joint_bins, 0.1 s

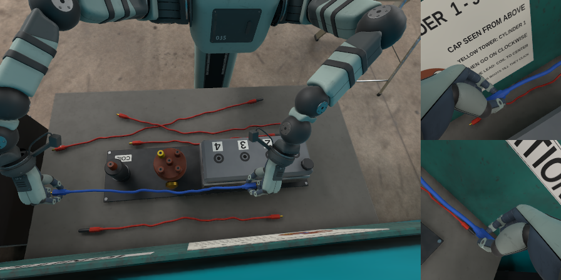R joints 134 47 10 59 18 -42 -52, 583 -504 206, -7 14 -99, 100 1 -7, 3, tips 13 29 104, 13 52 105, 5 38 52, -9 36 47. L joints 122 16 54 89 33 1 -2, 607 0 206, 0 -42 -91, -100 -1 1, 4, tips 15 -27 104, 14 -50 105, 5 -38 52, -8 -37 47. Torso joints 712. Base. Camera 709 -169 829, -37 10 -92, 9 99 7

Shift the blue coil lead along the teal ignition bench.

123 129 128 120 126 123 127 0 128 128 128 128 128 128 128 128 128 128 128 128 127 124 130 126 130 129 130 0 128 128 128 128 128 128 128 128 128 128 128 128 129 128 128 128
